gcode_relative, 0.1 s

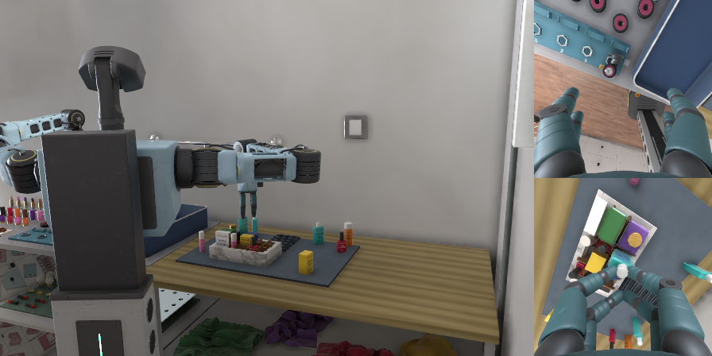R 408 -325 148, 1 0 -100, 100 8 1, 9, tips 19 -13 130, 19 12 131, -19 6 128, -19 -6 128. L 509 286 254, 0 0 -100, 0 -100 0, 112, tips 19 66 131, 19 -66 131, -19 -66 131, -19 66 131. Base. Camera -1180 -402 599, 98 1 -20, 0 -100 -2

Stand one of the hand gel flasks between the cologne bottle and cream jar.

T1 G91 G1 X-0.1 Y-0.1 Z-4.4 A0.0 B0.0 C0.0 S0.0
